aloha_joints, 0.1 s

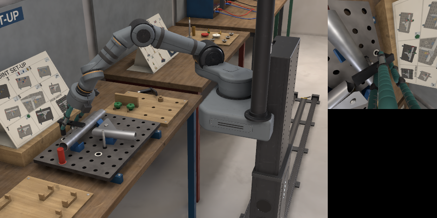R joints 28 -66 59 74 -53 32 -54, 717 213 104, 53 1 -85, 73 50 46, 35. Torso joints 860. Base. Camera -300 1414 917, 38 -81 -45, -91 -41 -4
[0.485, -1.153, 1.022, 1.296, -0.920, 0.563, -0.939, 0.27, 0.860, 0.000, 0.000, 0.000]

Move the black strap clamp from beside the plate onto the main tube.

[0.493, -1.164, 1.038, 1.290, -0.933, 0.554, -0.918, 0.19, 0.860, 0.000, 0.000, 0.000]
